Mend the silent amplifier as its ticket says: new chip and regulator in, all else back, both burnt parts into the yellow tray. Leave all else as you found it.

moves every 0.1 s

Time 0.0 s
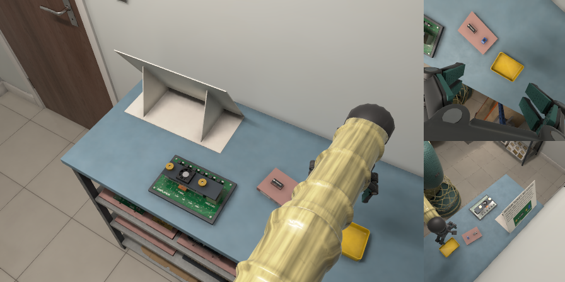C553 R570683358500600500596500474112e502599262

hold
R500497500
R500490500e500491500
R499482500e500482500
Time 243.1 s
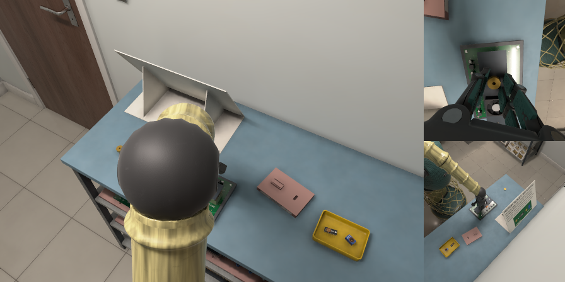C553 R485724390500600500422500437029e485579306

R500500500499451500500
R500500501500446500500e550508499
R500500500500445501500
R501500500500445501500
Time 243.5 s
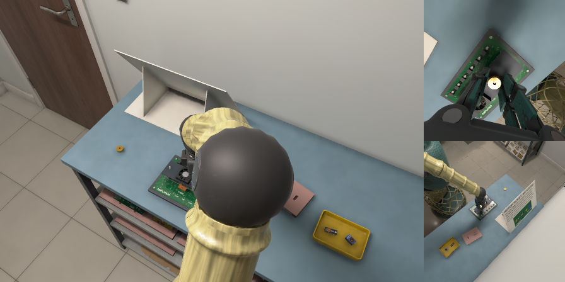C553 R485724390500600500489500401029e505583305

R500500500500444501500e550516501
R498500500499445500500e551520502
R500500500500445500500
R501500500500444501500
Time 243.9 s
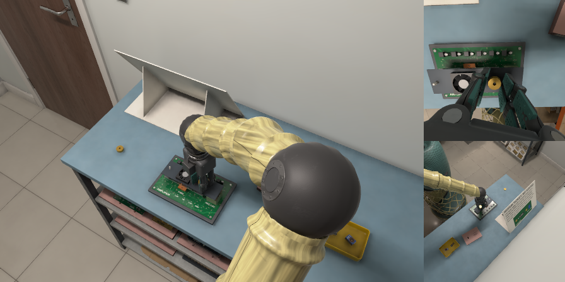C553 R485724390500600500575500433029e526591305

R499500500499444501500e543526504
R499500500499445500500
R500501500500445500500e537527504
R499500499500445501500
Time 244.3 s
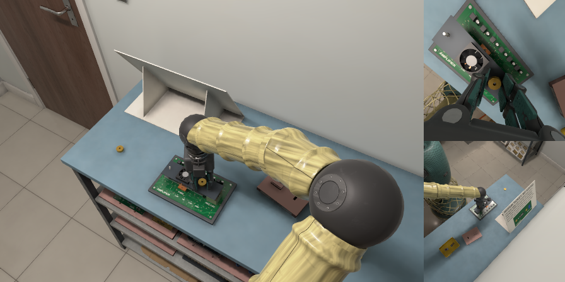C553 R485724390500600500600500501029e543602306

R500500500500445501500e531528504
R500500500500444500500
R500500500499444500500e524527504
R499499500499444500500
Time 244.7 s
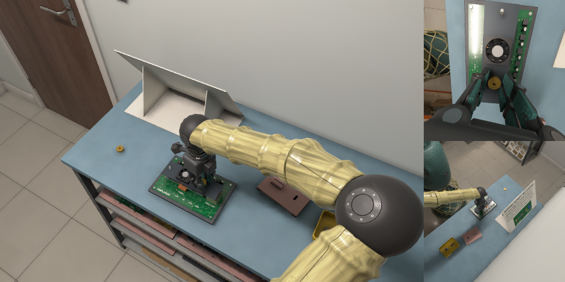C553 R485724390500600499557500582029e555613307

R499500500500445501500e520525504
R499500500500446501500
R500500500500447500500e516522503
R500500500500447500500
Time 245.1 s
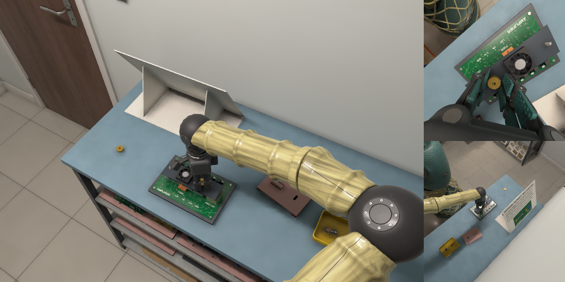C553 R485724390500600500480500598029e563623309

R499500500499447500500e513520503
R499500500499447500500
R499500500500447501500e511519503
R500500500500447501500
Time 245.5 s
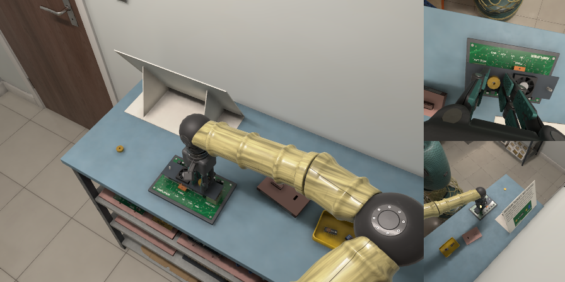C553 R485723390500600500421500561029e568632310

R500500499500447500500e509517502
R499500500500447500500
R499500500499447500500e507516503
R500500500499459500500
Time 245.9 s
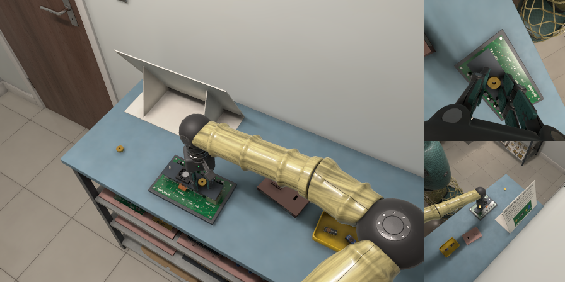C553 R485724390500600499402500478029e571639311

R500500500500480500500
hold
hold
hold
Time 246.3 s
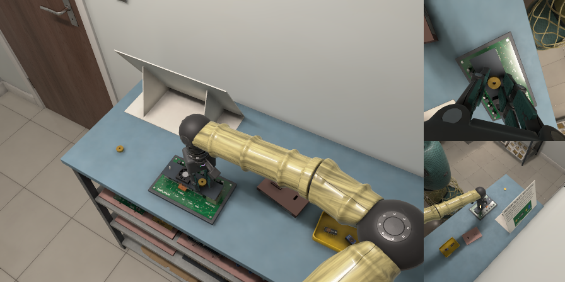C553 R485723390500600500405500468029e572640311

R500501500500502500490
R500500500500508500500
R499500500500525500500e498495499
R499499500500542500500
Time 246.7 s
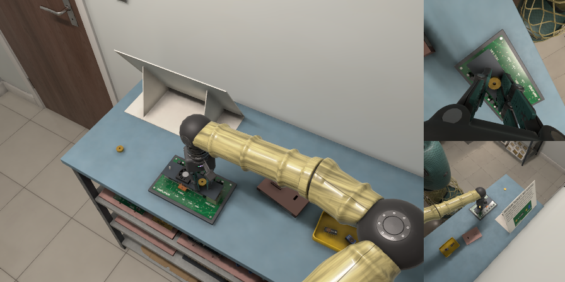C553 R485724390500600500400500494023e571639311

R499499500500550500500e494486497
R499499500501552500500
R499499500501551499500e492484498
R499499500500552499500
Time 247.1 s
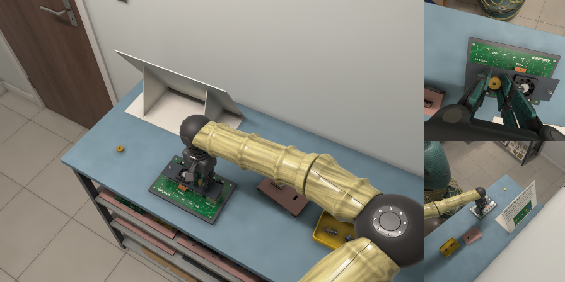C553 R485724390500600500425500566023e568632310

R499500500500553500500e490483498
R499500500500553500500
R499500500500553499500e487481498
R499500500500554499500
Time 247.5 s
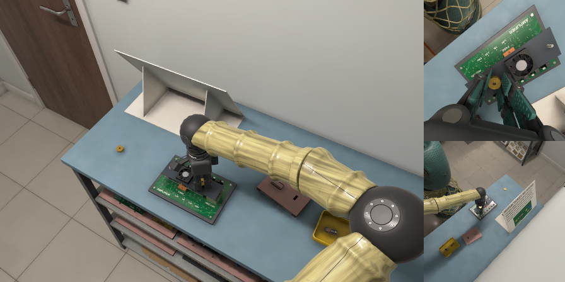C553 R485724390500600500496500600023e563624309

R499500500500554499500e485479497
R499500500500554499500
R499500500501554499500e481477497
R499500500501555499500
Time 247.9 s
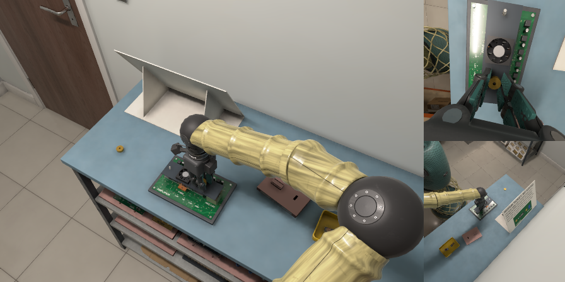C553 R485724390500600500570500571023e556615308

R499500500500556499500e476474496
R499500500500557499500
R499500500500557499500e470472497
R499500500500557499500
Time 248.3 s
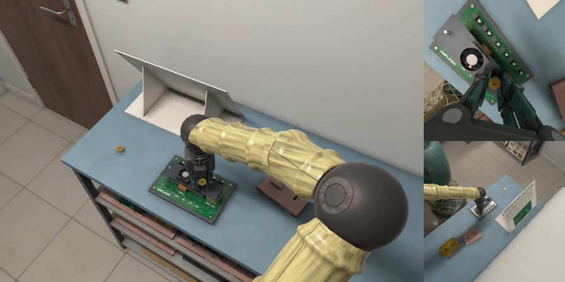C553 R485724390499600500600501493023e545603306

R499500500500557499500e463472497
R499500500500556498500
R499500500500556498500e457475498
R499500500500557499500
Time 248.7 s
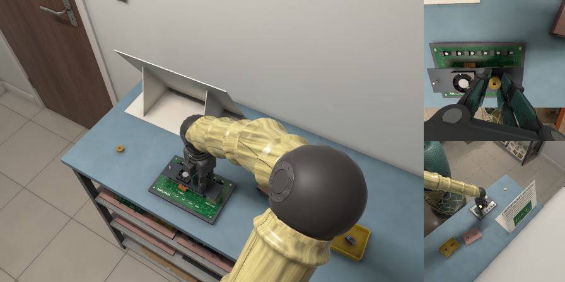C553 R485724390500600500560500420023e528592305

R500500500500557499500
R500500500500557499500e449480499
R499500500500557499500
R500500499500557499500e448486500
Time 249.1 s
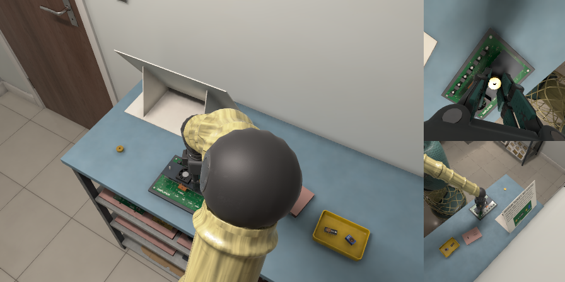C553 R485724390499600500478500403023e507583305

R500500499499557498500
R500500499499557498500e446492502
R499500499500551498500
R500500499500530499500
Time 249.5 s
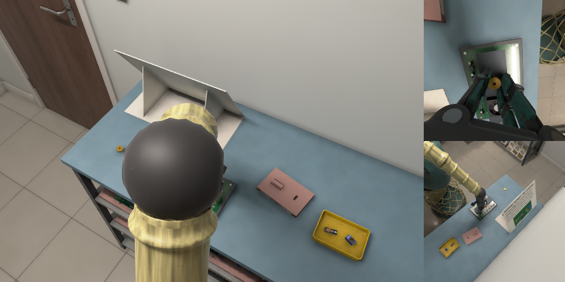C553 R485724390500600500416500446023e486580306

hold
hold
R500500499500498500510
R499500500500491500507
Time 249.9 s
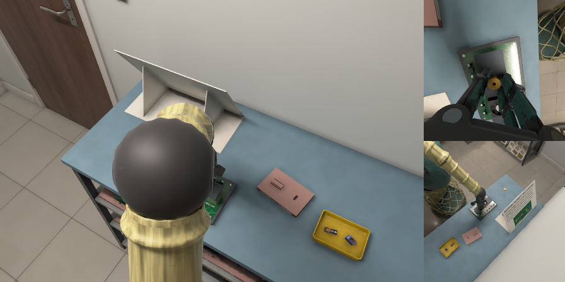C553 R485724390500600500415500447033e483579306

R499500500500481500500
R500500500500465500500e533503499
R500500500500451500500
R501500500499446501500e551509500
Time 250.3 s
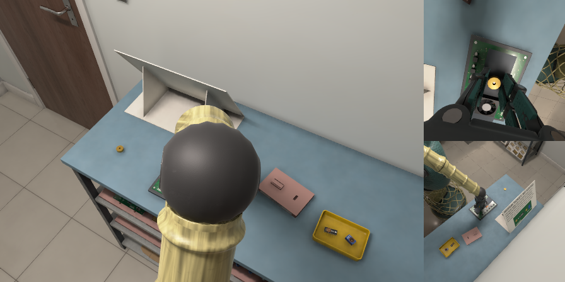C553 R485724390500600500459500409030e496581305

R500500500499445501500e553513501
R500500500500444500500
R500500500500444500500e549517501
R499499500500445501500
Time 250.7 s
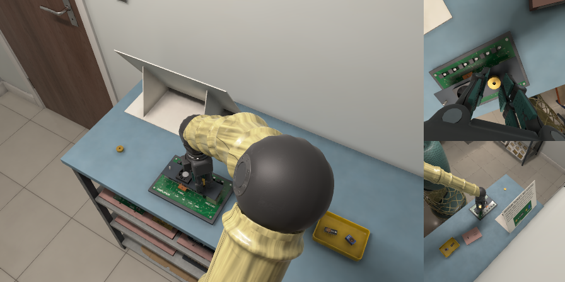C553 R485724390500600500541500409030e517587305

R500500500500445501500e548523502
R500501500500445500500
R499500500499444500500e541527504
R499500500499444501500
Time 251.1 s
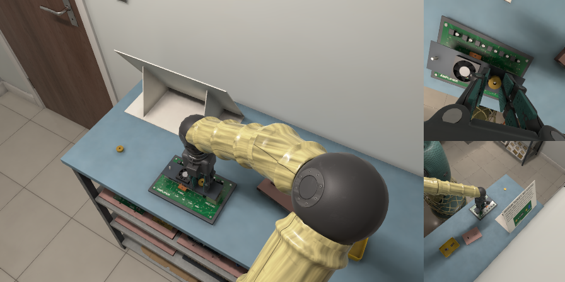C553 R485724390500600500595500470030e537597306

R500500500500445501500e536528504
R500500500500445501500
R499500500500445500500e528527504
R499500500500444500500
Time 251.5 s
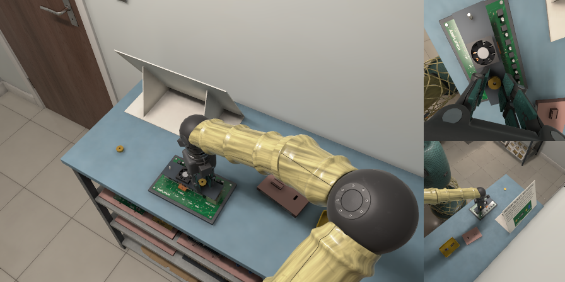C553 R485724390500600500586500551030e551609307

R500500500499445500500e523526504
R500500500499446500500
R499500500500446501500e519523503
R499500500500446501500
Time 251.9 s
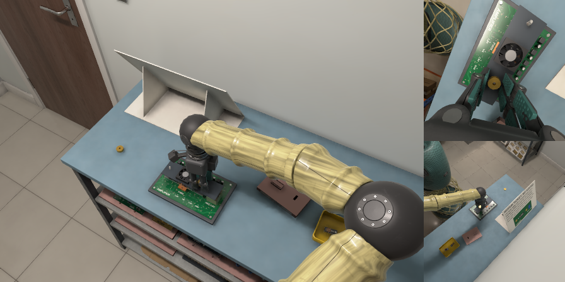C553 R485724390500600500531500595030e560620308

R500500500500447500500e515522504
R499500500500448500500
R499500500499447500500e512520503
R500500500499447500500
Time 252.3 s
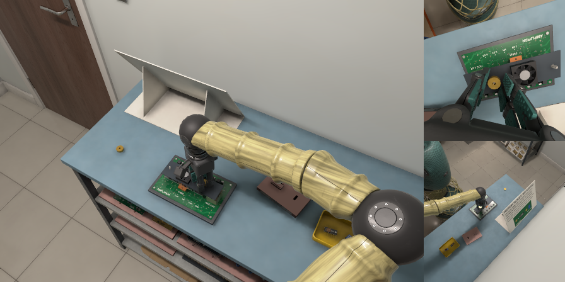C553 R485724390500600500444500583030e566628309

R500500500499447501500e511519503
R499500500500447501500
R500501500500447500500e509517502
R500500500500447500500
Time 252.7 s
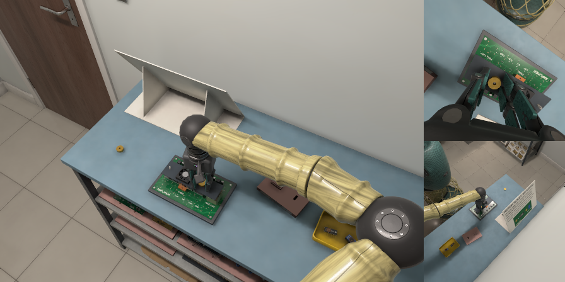C553 R485724390500600500402500517030e570636310

R499499500500448501500e507516502
R499499499500457500500
R500501500500478500500
R499500500
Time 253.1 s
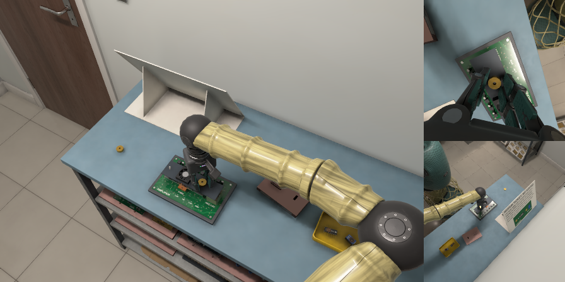C553 R485724390500600500405500468030e572640311

hold
hold
R500500500500502500470
R500500500500507500500
R500500500500525500500e498495500
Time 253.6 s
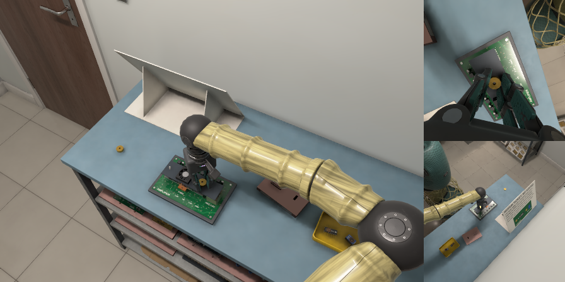C553 R485724390500600500404500473021e572640311

R499500500500542500500
R499500500500550499500e493486499
R499500500500551499500
R499500500500551500500e492485497
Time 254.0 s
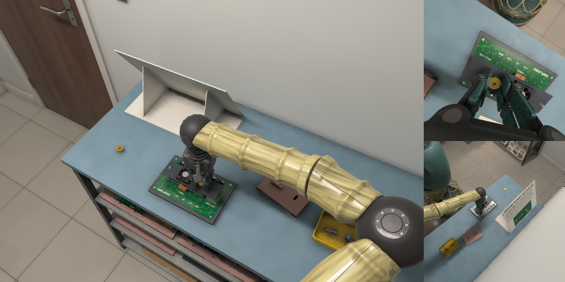C553 R485724390500600500409500541021e569635310

R499500500500552500500
R499500500500553499500e491483498
R499500500500553499500
R499500500500554499500e488481497
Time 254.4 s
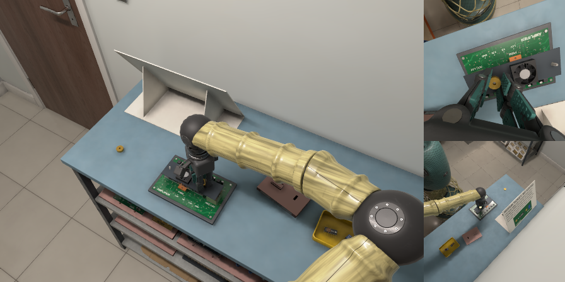C553 R485724390500600500457500590021e565627309

R499500500500554499500
R499500500500554499500e485479497
R499500500500554499500
R499500500500554499500e482478498
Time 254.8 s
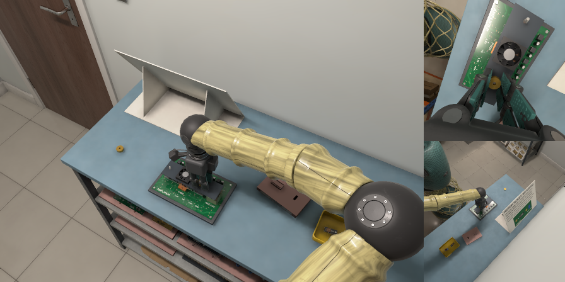C553 R485724390500600500545500589021e559618308

R499501500500554499500
R499501500500554499500e478476497
R499501500500555499500
R499501500500556499500e472474497
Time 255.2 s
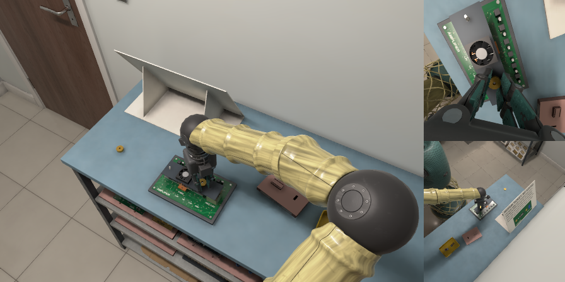C553 R485724390500600499593501537021e549608307

R499501500500557499500
R499501500500557499500e465472497
R499501500500557499500e462473498
R499501500500557498500e458473498
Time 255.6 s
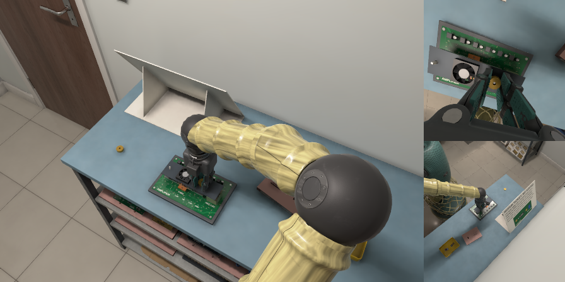C553 R485724390499600500583501444021e535596305

R499501499500557498500
R499501499500557499500e451476498
R499501500500557499500e451480499
R499501500499554499500
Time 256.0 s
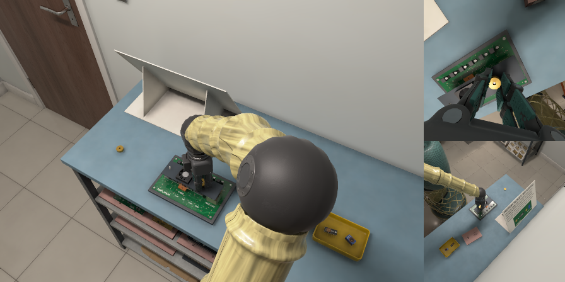C553 R485724390499600500512500401020e516586305

R499500500499541499500
R499500500500494500500e506502500
hold
R500500500
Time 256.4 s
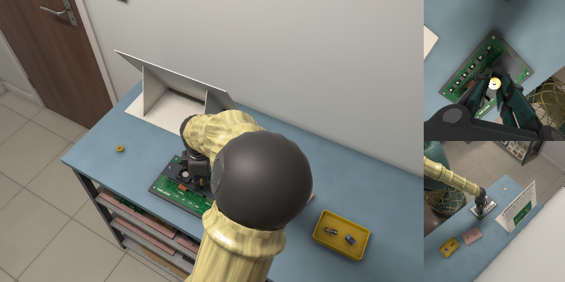C553 R485724390500600500496500400020e511585305

hold
hold
R500500500500500500500
hold
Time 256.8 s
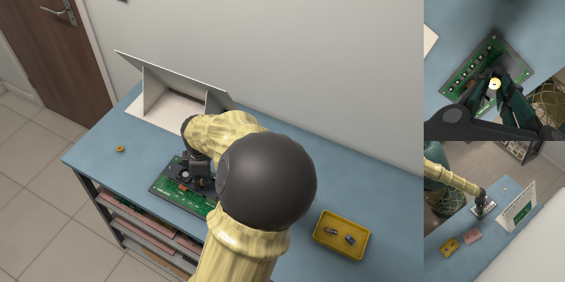C553 R485724390499600500497500400020e512585305

hold
hold
R500500500500499500510
R500500500500498499509
hold
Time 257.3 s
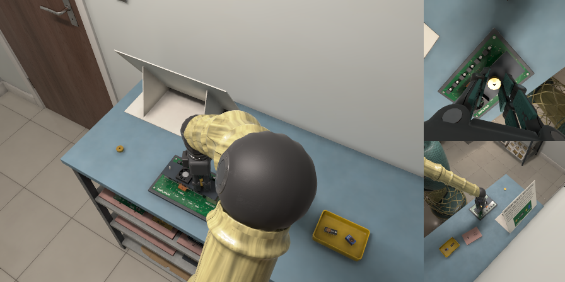C553 R485724390500600500498500400030e512585305

hold
hold
hold
hold
R498489501500499500500
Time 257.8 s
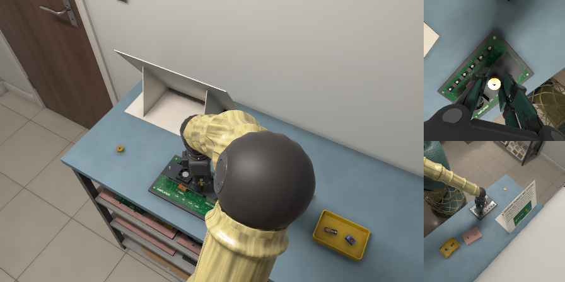C553 R485724390500600500498500400029e511585305

R494480503500496500507
R481481510500490500500
R468490518500484500500e497507514
R459499525500478500500e495514524
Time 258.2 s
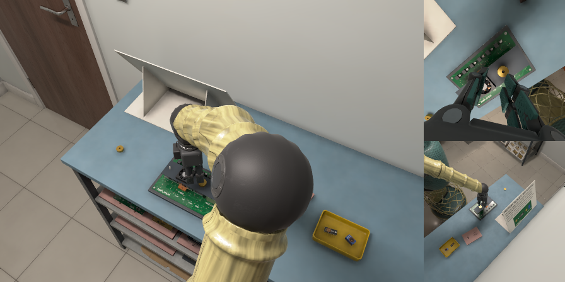C553 R478717395500600500513500401036e511585306

R455504526500473500500e493518530
R453505525500469501500
R453506526500466501500
R454507527500464500500e493526535
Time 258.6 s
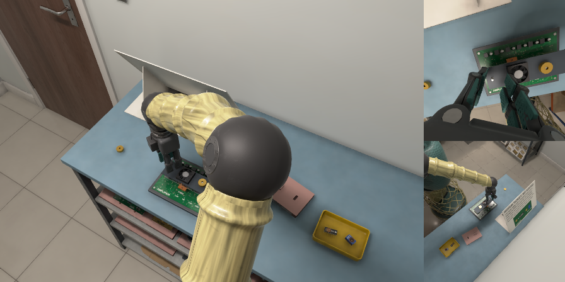C553 R458719406500600500555500417036e507594320

R452507527500462501500e492529536
R453507527500463501500e490529534
R453507526501463501500e487530533
R452506526501464501500e483531532
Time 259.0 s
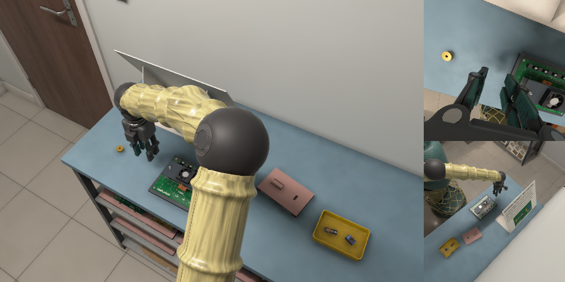C553 R438722419500600500591500460036e502607335

R453507527501467501500e479532531
R454510527500470500500e475532529
R456514525500474500500e473532527
R465519519501480501500e477528522
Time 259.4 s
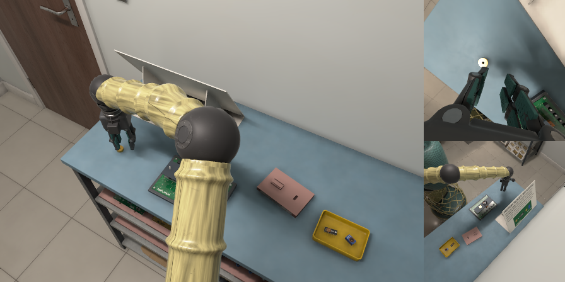C553 R418726431500600499600500504036e492621349

R476522513501486501500e483523516
R488518507501493501500e491515510
R495512503e497508505
hold
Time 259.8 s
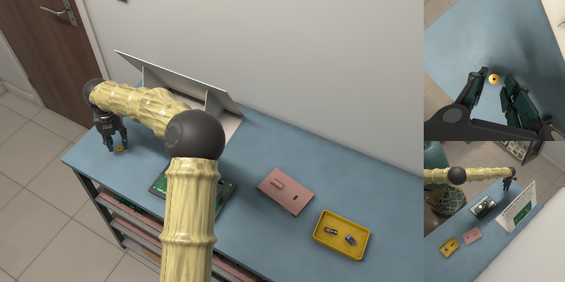C553 R411734435500600500598500517036e487628354

hold
hold
hold
hold
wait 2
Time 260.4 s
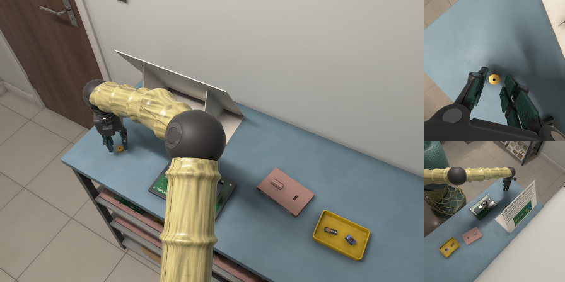C553 R411734435499600500599501517036e487628354

R500507499
R500514499500500499500
R500514499
R500509500
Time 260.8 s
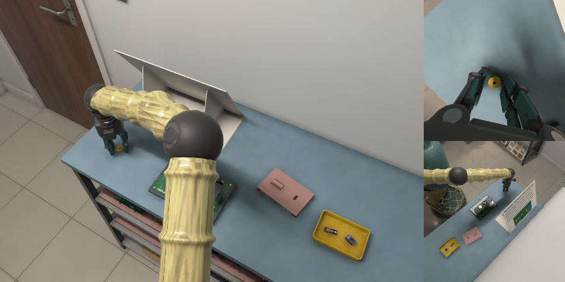C553 R411739434500600500599500517036e486630355

R501505500
hold
R500501500
R499500500500500500480
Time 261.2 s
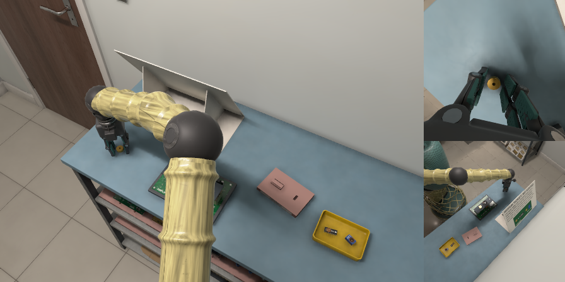C553 R412740435500600500599500517036e486630355

hold
hold
hold
hold
hold
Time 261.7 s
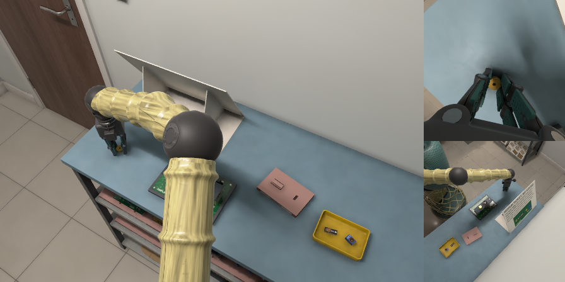C553 R411740435500600500599500517021e486630355

R506490496
R513481492e516486491
R525475485e528480485
R536478479e535477480
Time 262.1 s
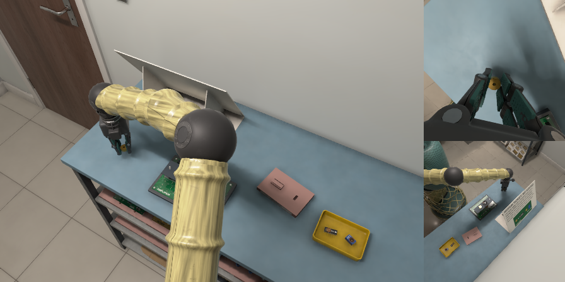C553 R419732430500600501599500517021e492625351

R542480476e540476477
R544482474e541478476
R544484474e540480474
R544484474e539483473
